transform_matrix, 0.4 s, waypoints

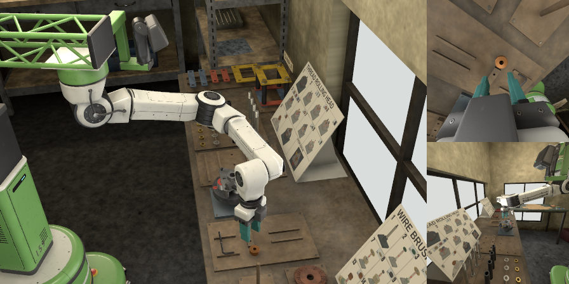R 815 -116 876, 0 0 -100, -49 -87 0, 42. Base. Camera 944 -1156 1962, -17 80 -58, 98 18 -5
matrix: 0.873 -0.488 -0.004 0.815 -0.488 -0.873 0.004 -0.116 -0.005 -0.002 -1.000 0.876; gripper: 0.042
base: 0.000 0.000 0.000

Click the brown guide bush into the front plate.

matrix: 0.827 -0.563 0.003 0.830 -0.563 -0.827 -0.001 -0.139 0.003 -0.001 -1.000 0.853
